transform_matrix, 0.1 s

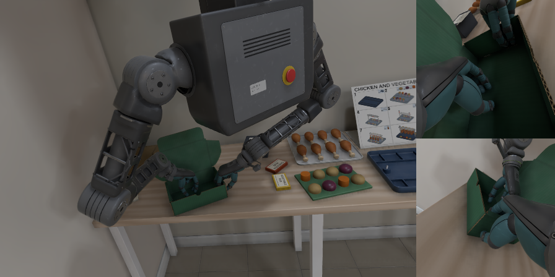R 224 -8 26, 15 18 -97, 60 76 23, 6, tips 16 45 120, 24 63 125, 7 69 127, -10 42 55. L 334 109 18, 0 0 -100, -9 100 0, 23, tips 15 -28 124, 24 -66 125, 6 -66 125, -10 -40 67. Base. Camera -523 441 680, 79 -44 -42, -55 -82 -18
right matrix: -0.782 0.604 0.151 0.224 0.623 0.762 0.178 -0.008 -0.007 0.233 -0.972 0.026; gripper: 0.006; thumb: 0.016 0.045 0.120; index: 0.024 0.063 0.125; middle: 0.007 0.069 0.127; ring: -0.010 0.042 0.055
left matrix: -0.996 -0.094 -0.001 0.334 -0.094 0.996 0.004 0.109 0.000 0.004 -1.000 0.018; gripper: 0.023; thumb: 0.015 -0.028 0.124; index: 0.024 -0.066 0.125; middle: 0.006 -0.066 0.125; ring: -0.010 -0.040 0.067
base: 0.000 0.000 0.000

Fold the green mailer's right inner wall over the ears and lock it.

right matrix: -0.783 0.610 0.126 0.223 0.623 0.766 0.159 -0.008 0.000 0.203 -0.979 0.021; gripper: 0.000; thumb: 0.018 0.052 0.118; index: 0.023 0.058 0.124; middle: 0.006 0.060 0.125; ring: -0.010 0.042 0.057
left matrix: -0.996 -0.094 -0.001 0.334 -0.094 0.996 0.004 0.110 0.000 0.004 -1.000 0.018; gripper: 0.024; thumb: 0.015 -0.027 0.124; ring: -0.010 -0.041 0.066
